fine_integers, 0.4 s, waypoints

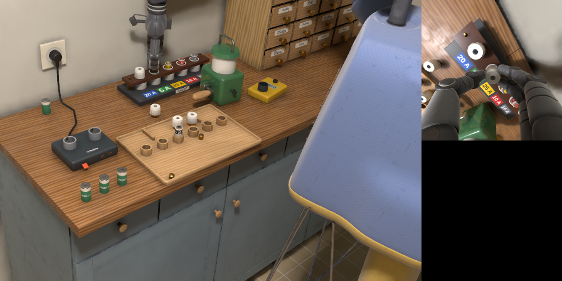R 812 -107 961, 1 1 -100, 60 -80 0, 23, tips 0 -24 176, 15 22 178, -15 22 179. Camera -201 1221 1817, 41 -71 -57, -83 -55 9
81238,-10712,96105,-29770,-9926,-127,2305,0,-2358,17638,1517,2162,17771,-1517,2233,17852

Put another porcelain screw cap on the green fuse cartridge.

81234,-10767,95385,-29761,-9928,-134,838,0,-1220,17272,1517,1348,17528,-1517,1209,17535
